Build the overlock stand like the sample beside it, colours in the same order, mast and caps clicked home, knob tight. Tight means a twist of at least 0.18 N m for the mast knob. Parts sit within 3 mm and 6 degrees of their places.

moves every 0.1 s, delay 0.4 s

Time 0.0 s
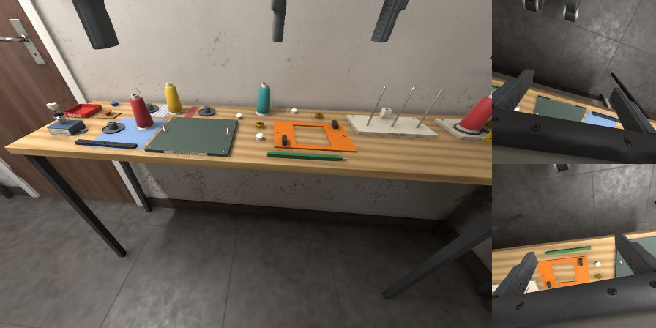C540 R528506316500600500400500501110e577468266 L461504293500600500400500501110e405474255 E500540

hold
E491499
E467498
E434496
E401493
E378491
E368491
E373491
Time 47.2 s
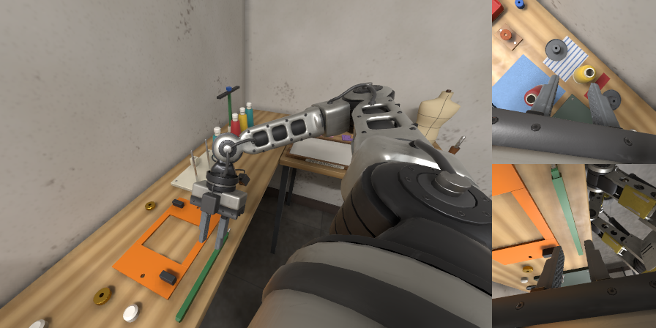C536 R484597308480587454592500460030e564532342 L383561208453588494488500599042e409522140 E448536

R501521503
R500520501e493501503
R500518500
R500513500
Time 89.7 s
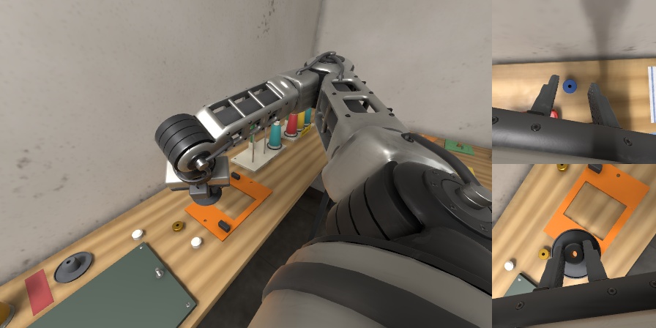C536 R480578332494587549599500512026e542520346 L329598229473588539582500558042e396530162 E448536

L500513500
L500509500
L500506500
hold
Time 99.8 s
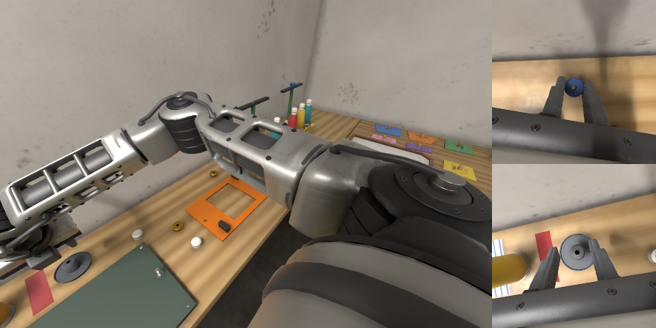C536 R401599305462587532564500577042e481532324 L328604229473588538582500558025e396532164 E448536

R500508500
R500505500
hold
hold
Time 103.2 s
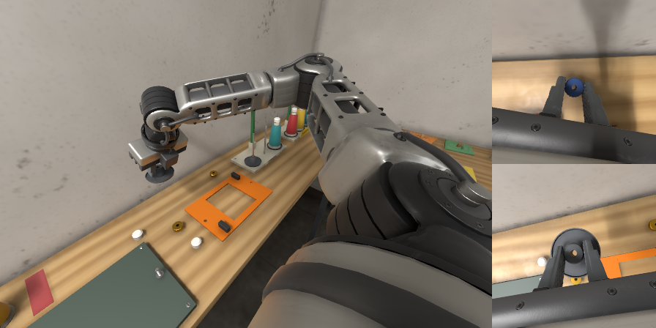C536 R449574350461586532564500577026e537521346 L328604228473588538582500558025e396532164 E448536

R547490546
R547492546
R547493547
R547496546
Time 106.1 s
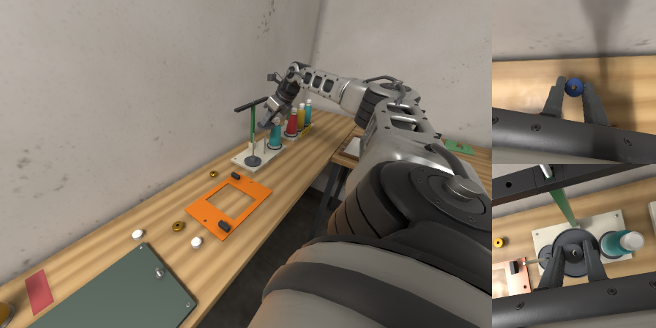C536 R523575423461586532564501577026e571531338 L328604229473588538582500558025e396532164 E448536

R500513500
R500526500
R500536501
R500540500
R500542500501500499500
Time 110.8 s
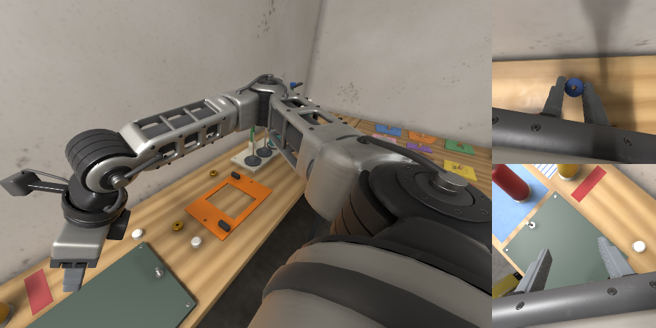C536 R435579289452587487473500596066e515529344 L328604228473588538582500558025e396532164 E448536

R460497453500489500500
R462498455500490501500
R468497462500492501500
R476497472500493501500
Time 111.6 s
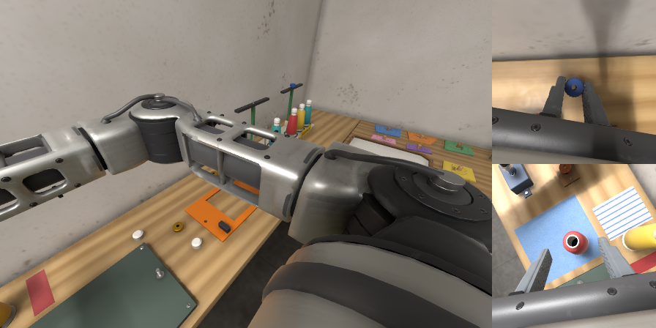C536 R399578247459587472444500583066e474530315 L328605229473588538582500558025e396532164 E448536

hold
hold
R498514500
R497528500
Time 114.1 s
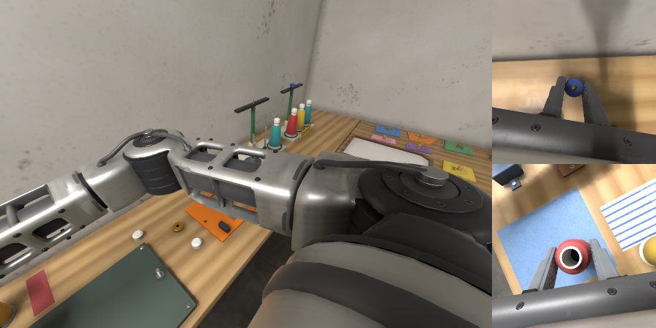C536 R396596245460587471442501582044e471540309 L328605228473588538582500558025e396532164 E448536

R531470545500512500500
R534477550500512500500
R535481552500512499500
R536484553500512499500
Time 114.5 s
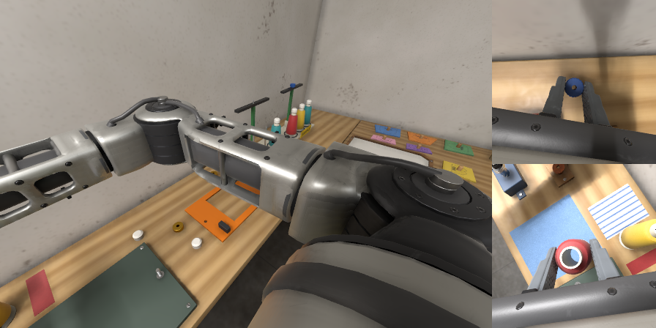C536 R401578253457586475450500587044e475531316 L328605229473588538582500558025e396532164 E448536

R537486553500512499500
R537488553500512500500e553494525
R536489554500512500500e556495521
R537490554500512499500e557499517
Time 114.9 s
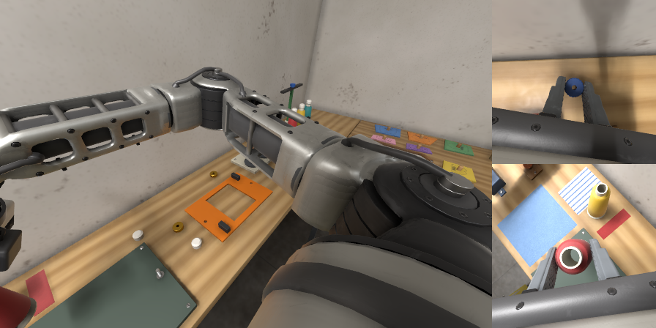C536 R416568274453586483466500594044e491524332 L328605229473588538582500558025e396532164 E448536

R537490554500512499500e556501512
R537492554500512500500e557503507
R537493555500512500500
R537493554500512499500
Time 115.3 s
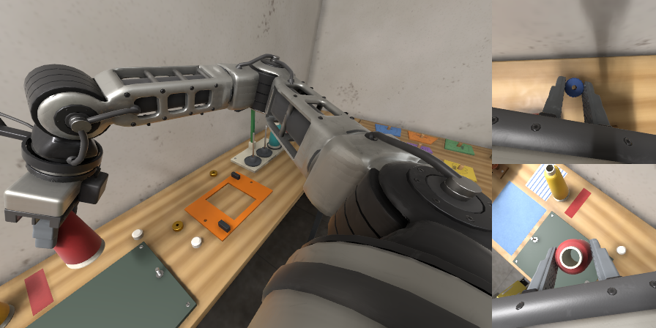C536 R432562297450586492484500599044e514521343 L328604228473588538582500558025e396532164 E448536

R537493554500512499500
R537494554500512500500
R537495554501512500500
R537495553501512500500
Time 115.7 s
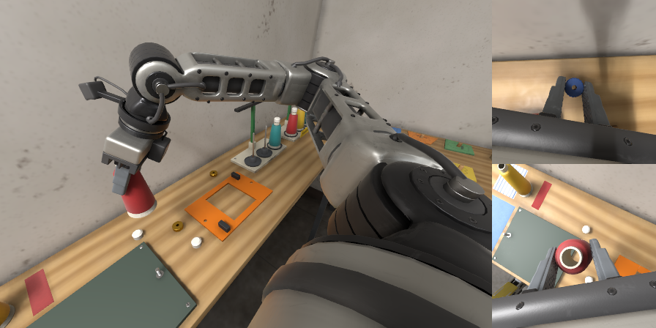C536 R448558321450586500502501600044e539523347 L328604228473588538582500558025e396532164 E448536

R538496554500512499500
R538496554500512500500
R537497554500512500500
R537497553501512500500
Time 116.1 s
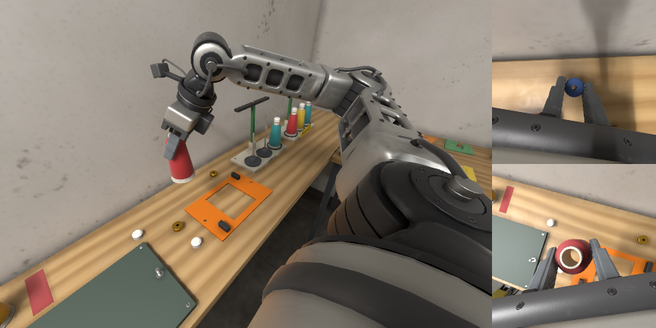C536 R465556344451586510520500598044e559527343 L328604228473588538582500558025e396532164 E448536

R537497553501512500500
R538499553500512499500
R538500553500512499500
R536500553501512500500
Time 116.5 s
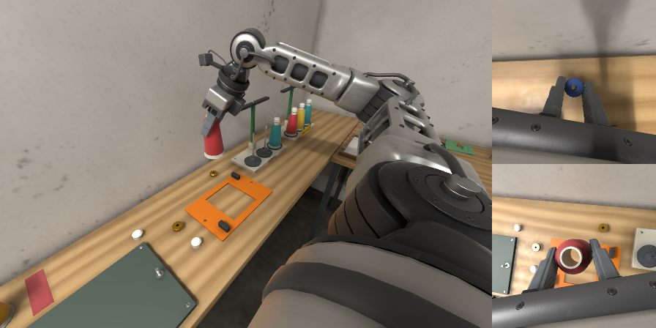C536 R479554365453587517535501594044e572529338 L328604229473588538582500558025e396532164 E448536

R534502550501511500500
R529504541500510500500
R522504532500508500500
R512502518501504500500
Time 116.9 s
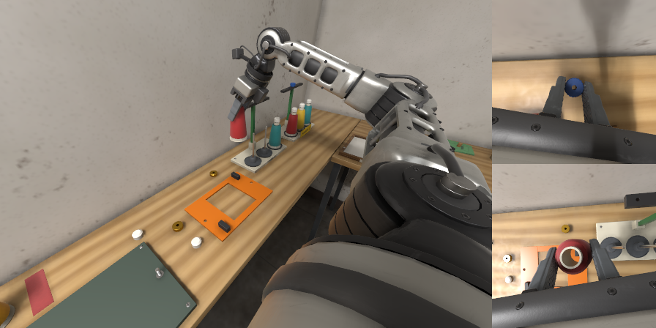C536 R496554388457587525551500586044e576530336 L328604228473588538582500558025e396532164 E448536

hold
hold
hold
hold
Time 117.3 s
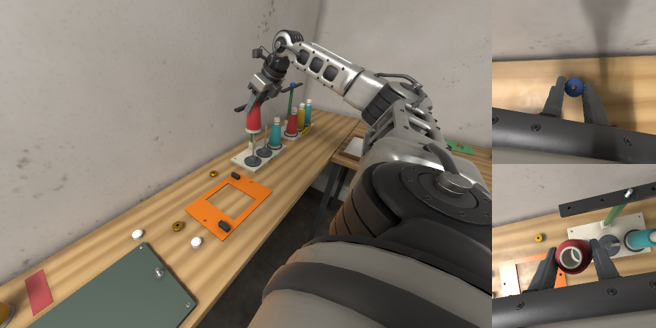C536 R510555407461587531564501577044e574530336 L328604228473588538582500558025e396532164 E448536

hold
hold
R499499500
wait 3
R500505500
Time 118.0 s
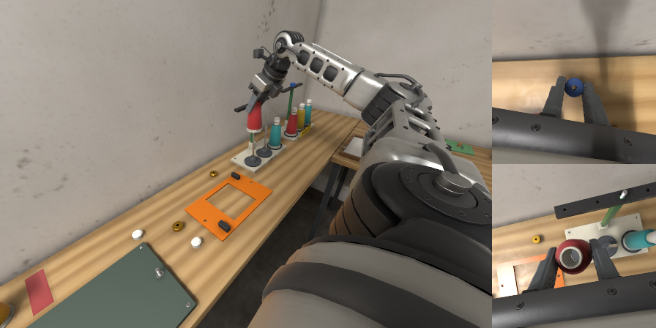C536 R510555408461587532564500577044e574530337 L328604229473588538582500558025e396532164 E448536

R499511500
R500521500
R500530500
R501539500
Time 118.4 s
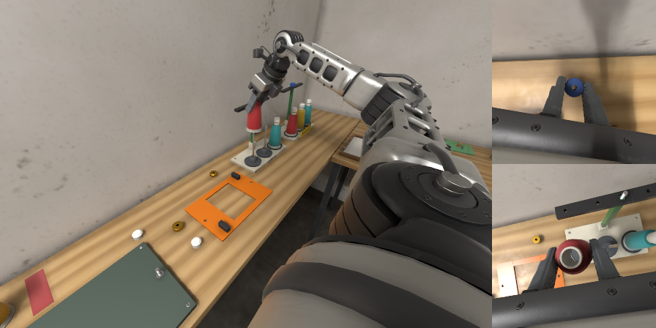C536 R510555408461587532564500577044e574530337 L328604229473588538582500558025e396532164 E448536

R500544500
R500543500
R501538500
R501529499
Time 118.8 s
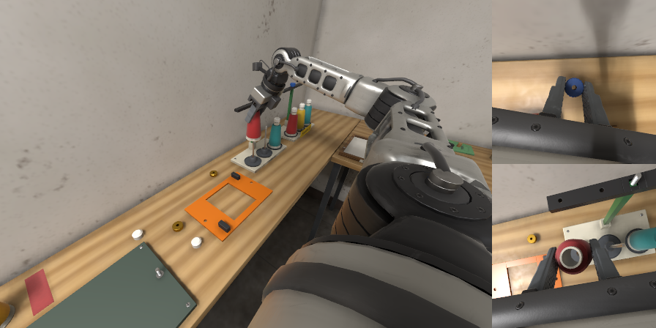C536 R510566408461587532564500577044e576531336 L328604229473588538582500558025e396532164 E448536

R500522499
R500516500
R500511500
R500507500
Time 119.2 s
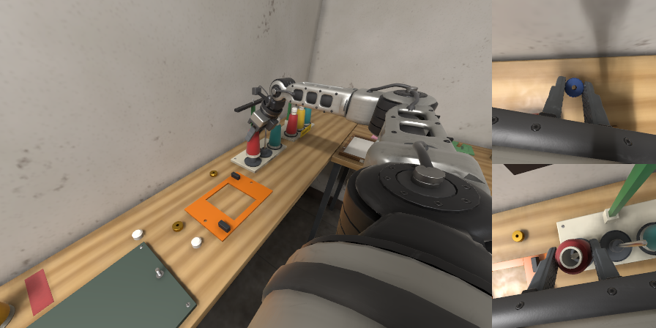C536 R510582408461587532564500577044e577533335 L328604228473588538582500558025e396532164 E448536

R500504500500500500516
hold
hold
hold
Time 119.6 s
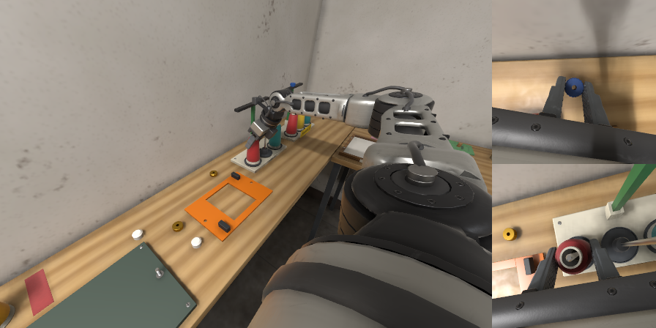C536 R510591408461587532564500577044e577533335 L328604228473588538582500558025e396532164 E448536

R500500500
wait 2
R503485497
R507469494500500500482
R511456491500499500500
R510452486499496499500
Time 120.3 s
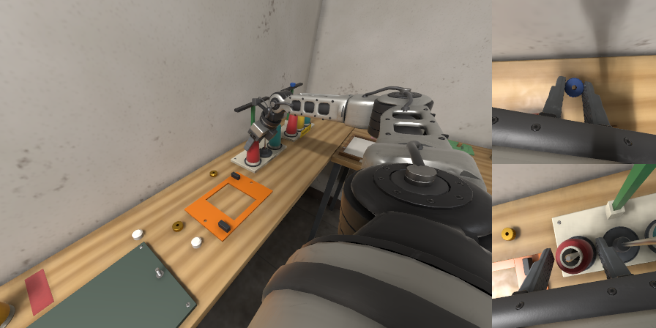C536 R510591408461587532564500577060e577533335 L328604229473588538582500558025e396532164 E448536

R501460471499488498500
R490475456498481497500
R480494448497478496500
R474509445498477495500
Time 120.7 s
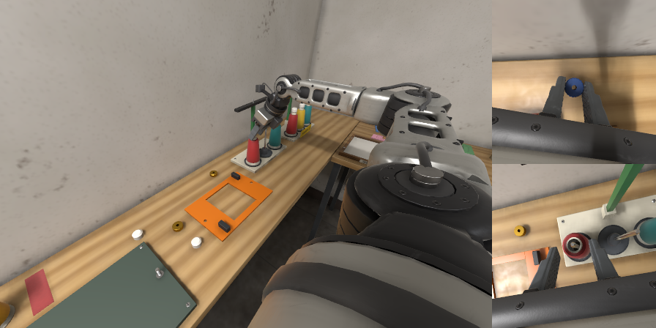C536 R513577405461587531563500578042e580532333 L328604229473588538582500558025e396532164 E448536

R471518444498477496500
R471521445498478496500
R471524447499478496500
R471524448499477495500
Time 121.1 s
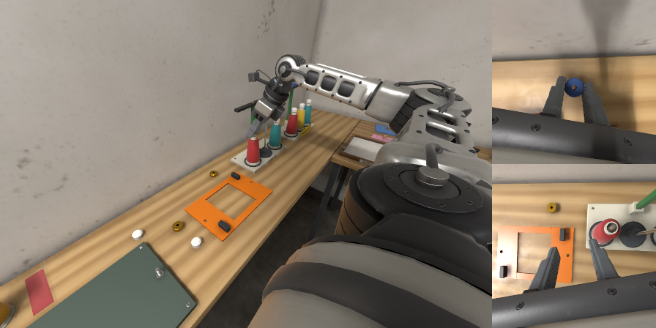C536 R508569385459589518539500592042e584531329 L328604229473588538582500558025e396532164 E448536

R471524448499477495500
R472524448500478496500
R472524449500478496500
R472524450501478496500
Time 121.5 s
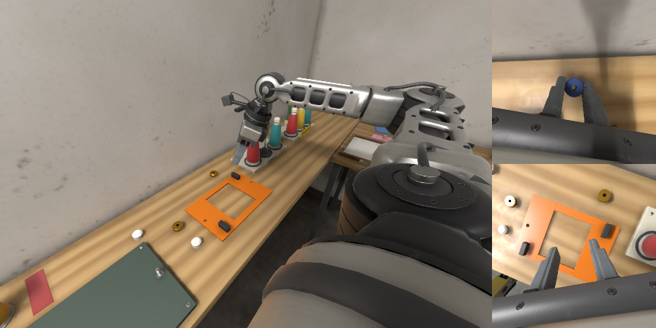C536 R495578362462592503506499600042e583531330 L328604229473588538582500558025e396532164 E448536

R473524451501478496500e462505519
R475522453501479496500e460502517
R478517461502483497500
R484514468501487498500
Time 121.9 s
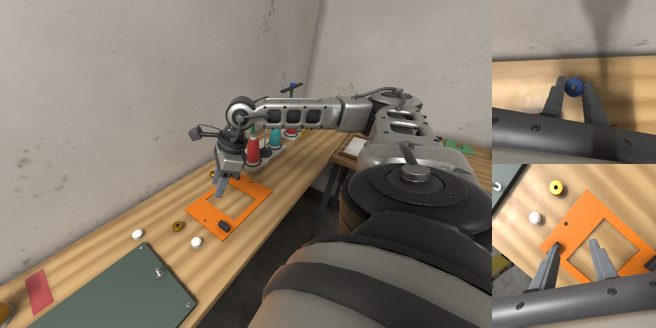C536 R484587342468594493477500597042e573534337 L328604229473588538582500558025e395532164 E448536

R492507482500492499500
hold
R500500500
hold
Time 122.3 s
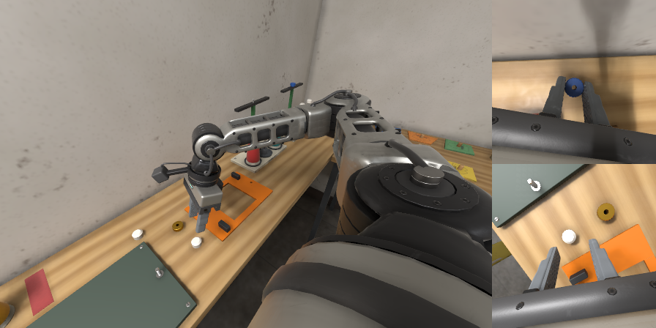C536 R473597322477596486448500586042e556536344 L328604229473588538582500558025e396532164 E448536

R500501501
R500510502
R501519502
R501522502
R500521501
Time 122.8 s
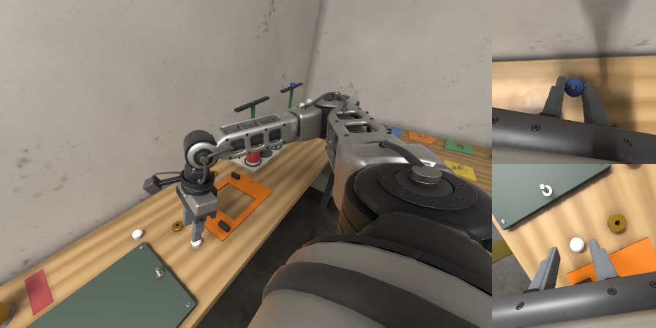C536 R471599318479597485442500582042e551538345 L328604229473588538582500558025e396532164 E448536

R500518500
R500513500
R500509500
R500506500
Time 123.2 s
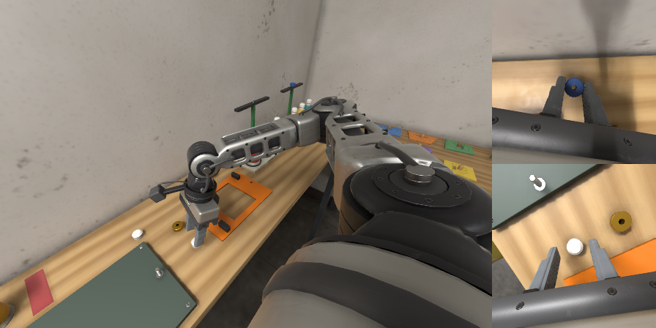C536 R471606318479597485442500582042e551540345 L328604229473588538582500558025e396532164 E448536

R500504500
hold
hold
R500499500500500500460
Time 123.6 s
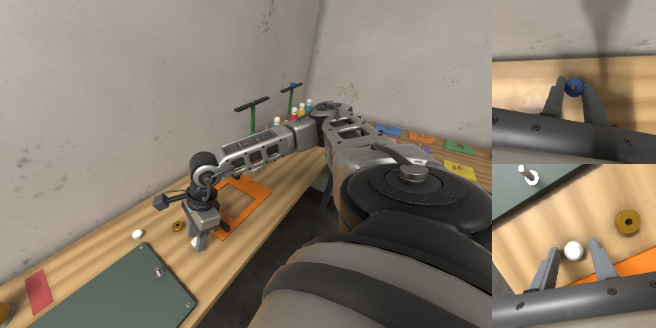C536 R471612318479597485442500582042e551542345 L328604228473588538582500558025e396532164 E448536

R500499500500500500460
R500500500500500500472
hold
hold
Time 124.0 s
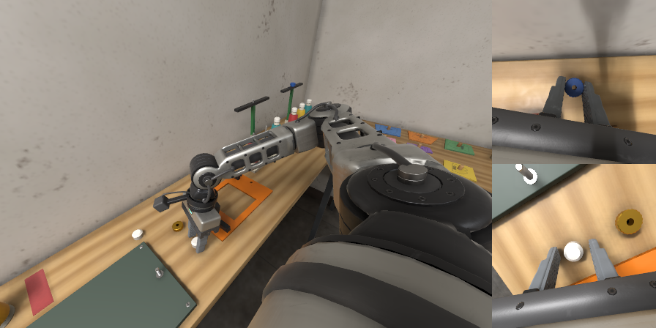C536 R471612318479597485442500582041e550542345 L328604229473588538582500558025e396532164 E448536

hold
hold
hold
R501500500
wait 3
R500484500500501500500
R501467502500503500500
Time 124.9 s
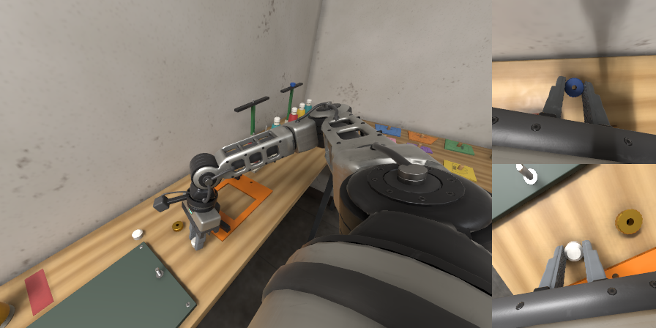C536 R471612318479597485442500582025e551542345 L328604229473588538582500558025e396532164 E448536

R504457511501509500500
R509455521500517500500
R516459534500521500500
R522467546500522500500
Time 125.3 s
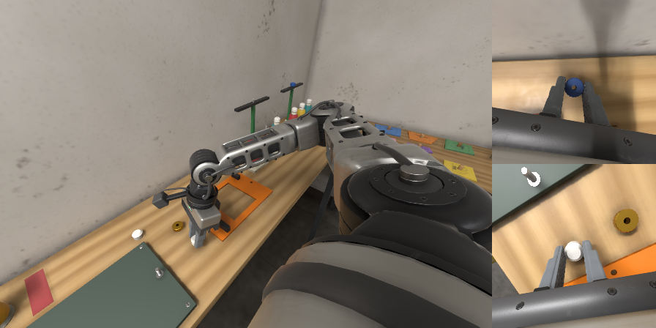C536 R471608318479597485443500582025e551542345 L328604228473588538582500558025e396532164 E448536

R525474552500523500500
R525477554500523500500
R526480555500523500500
R526482556500523500500
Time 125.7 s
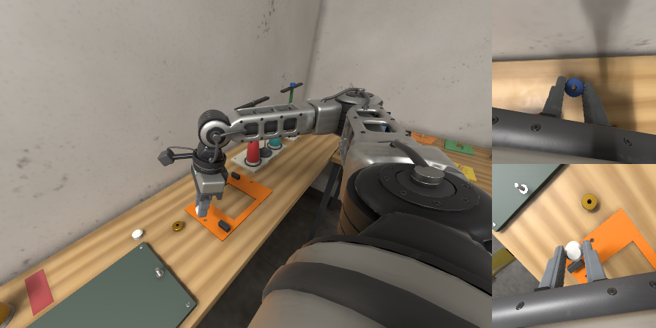C536 R477589330475597492466499594025e560535343 L328604229473588538582500558025e396532164 E448536

R527484556500523499500
R527486556501523499500
R527487556501523500500
R528488556501523500500
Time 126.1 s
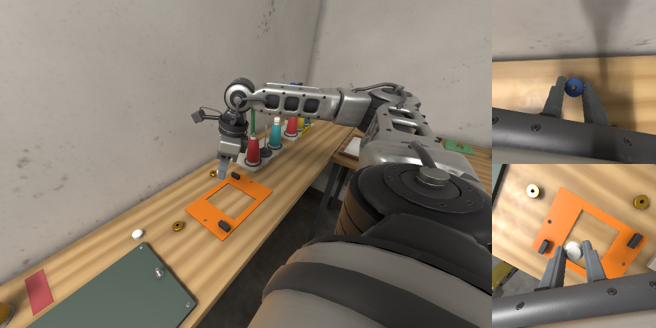C536 R488580354474596500501500600025e572533338 L328604229473588538582500558025e396532164 E448536

R527491555501522500500
R526494553501521499500
R522499545501518499500e488498506
R517503535501514500500e490497505
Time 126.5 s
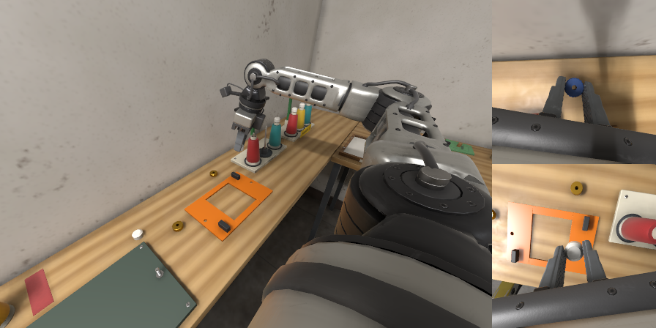C536 R500573378475596509535500594025e575532336 L328604229473588538582500558025e396532164 E448536

R509503520501508500500e494498503
hold
hold
hold
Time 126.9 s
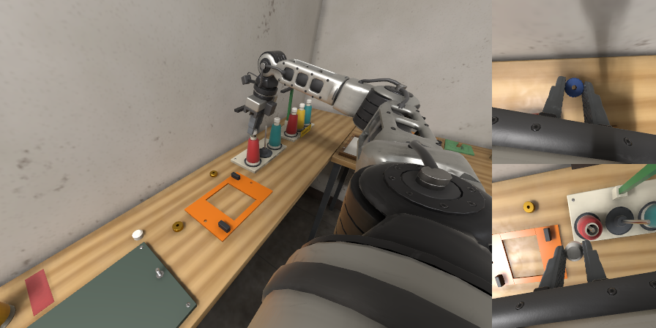C536 R510572397479597515558500581025e571532338 L328605228473588538582500558025e396532164 E448536

hold
hold
R497502507
R495504513499500500500
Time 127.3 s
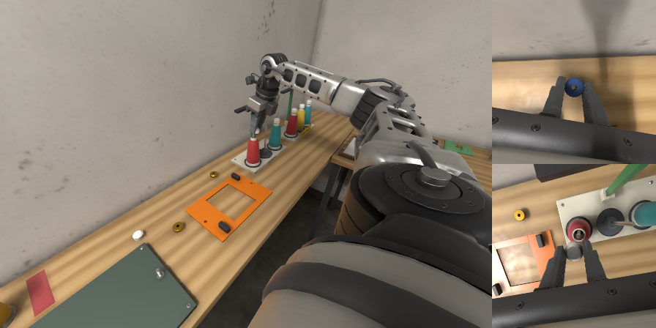C536 R513573402480597517564499577025e570532339 L328605229473588538582500558025e396533164 E448536

R495506511
R497506506
R500506502
R500507501
R500507500
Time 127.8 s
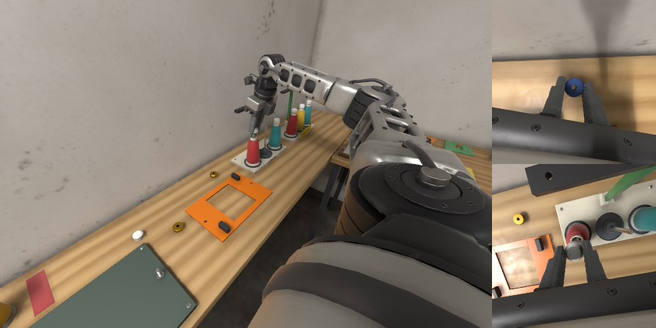C536 R511574406480597516564500577025e567532340 L328605228473588538582500558025e396532164 E448536

R500506500
R500504500
hold
hold
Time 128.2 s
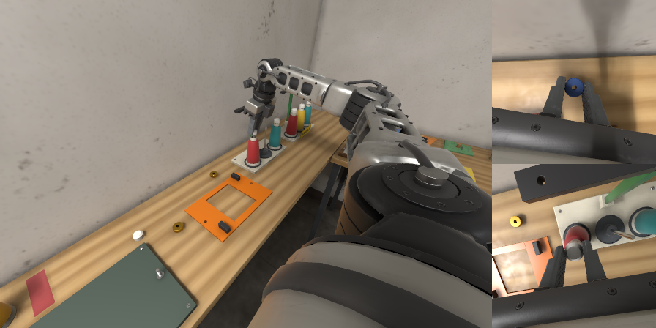C536 R511577407480597516564500577025e565533341 L328605229473588538582500558025e395532164 E448536

R500501500
R500503500
R500507500
R500510500
R500515500
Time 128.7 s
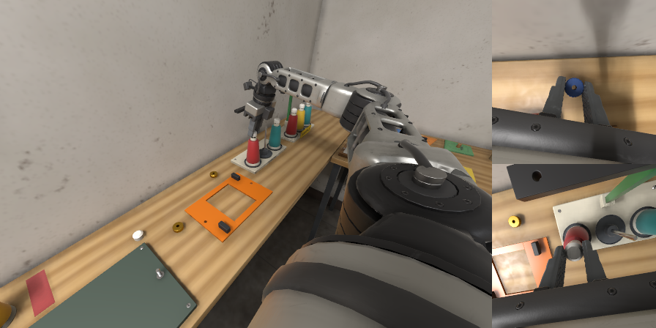C536 R511578407480597516564500577025e566533341 L328605229473588538582500558025e395533164 E448536

R500519500
R500519500
hold
R500511500499499499500
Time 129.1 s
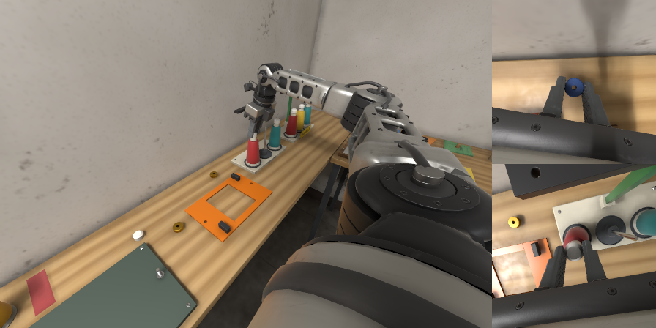C536 R511579407479596518564500577025e566534341 L328605229473588538582500558025e395533165 E448536

hold
hold
R500507500
R500503500
R500501500
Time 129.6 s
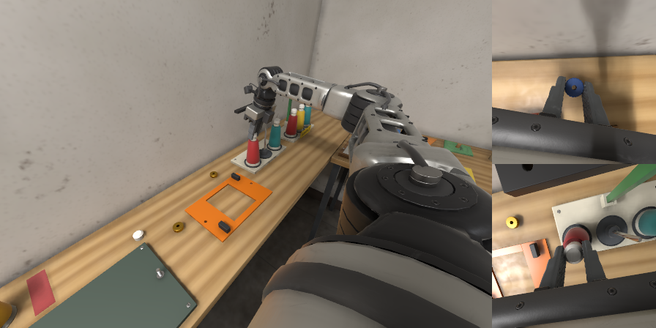C536 R511581407479596517564500577024e566534341 L328605229473588538582500558025e395533165 E448536

R500499500
R500498500
hold
hold
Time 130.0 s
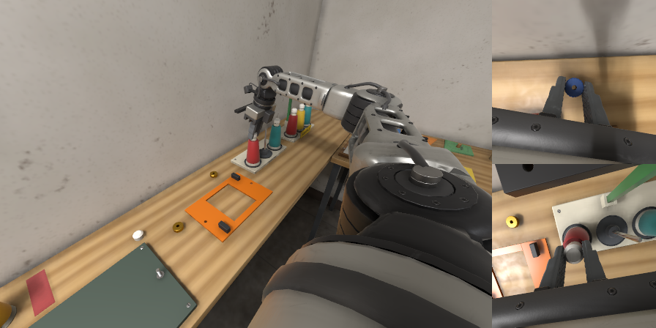C536 R511581407479596517564500577024e566534341 L328605229473588538582500558025e395533164 E448536

R500498500500500500514
hold
hold
hold
R501495499
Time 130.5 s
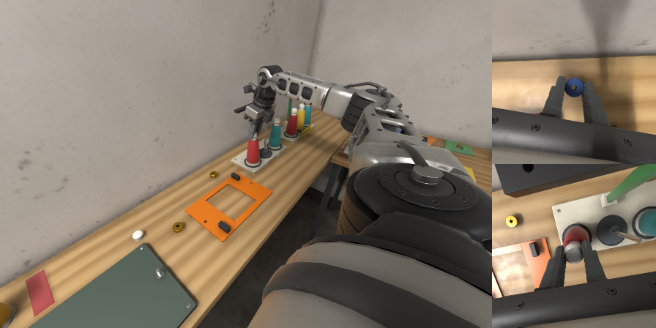C536 R511581407480597516564500577024e566534341 L328605228473588538582500558025e396532164 E448536

R503485497
R504477496
R504475496
R504482497
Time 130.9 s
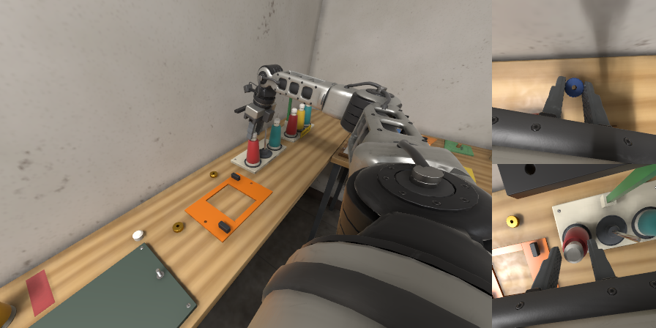C536 R511581407480597517564500577038e566534341 L328605228473588538582500558025e396532164 E448536

R502492499
hold
R500500500
hold
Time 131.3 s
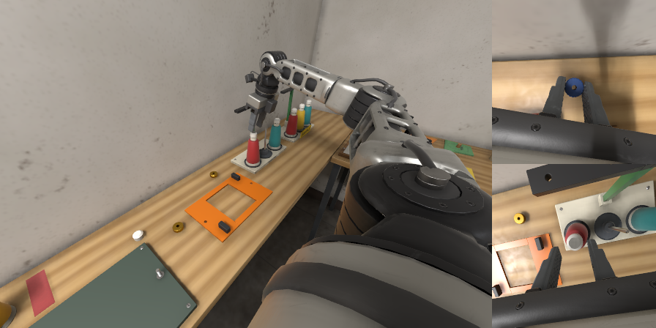C536 R512572405480597517564500577038e567532340 L328605228473588538582500558025e396532164 E448536

R494499494500499500528
R482497484500497501500
R471496473501495501500
R463496464501494501500
R457498459501493502500
